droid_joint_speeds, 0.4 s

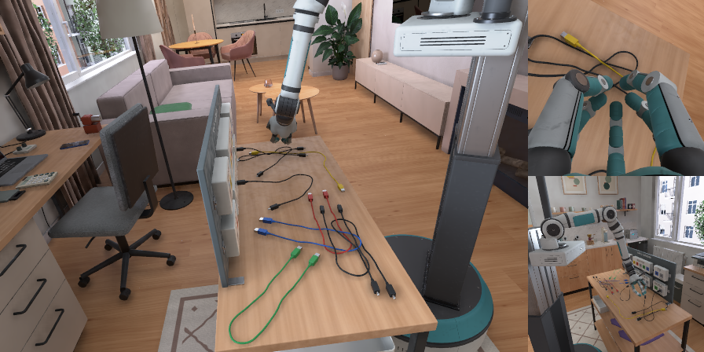R joints -36 74 91 104 -48 101, 571 144 922, 42 -58 -69, -90 -20 -38, 25, tips 0 -20 147, 20 -6 147, 12 17 147, -12 17 147, -19 -6 147. Torso joints 943. Base. Camera 21 1221 1410, 45 -75 -48, -88 -47 -9

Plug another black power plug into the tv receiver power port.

[0.18, 0.22, -0.60, 1.19, -0.24, -0.48, 0.84, 0.000, 0.000, 0.000, 0.000, 0.000, 0.000, 0.000, 0.000, 0.000, 0.000, 0.000, 0.000, 0.000, 0.000, 0.000, 0.000, 0.000, 0.000, 0.000]
